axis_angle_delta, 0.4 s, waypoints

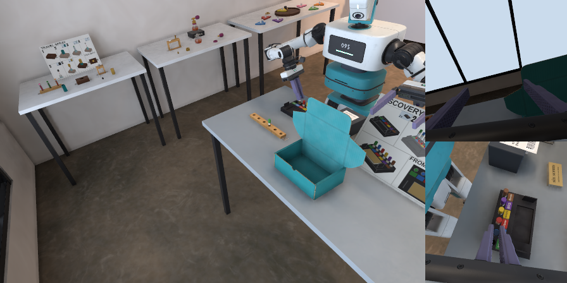R 307 -111 66, -5 44 -89, 99 12 0, 13. L 480 472 308, 97 3 -23, 0 -99 -12, 128. Base. Camera 1302 870 875, -31 -72 -61, -86 49 -14

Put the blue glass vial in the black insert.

right position: -0.3 0.0 -0.3; rotation: -0.97 0.23 -0.04 0.7; gripper: 0.0
left position: 0.0 0.0 0.0
base: 0.0 0.0 0.0
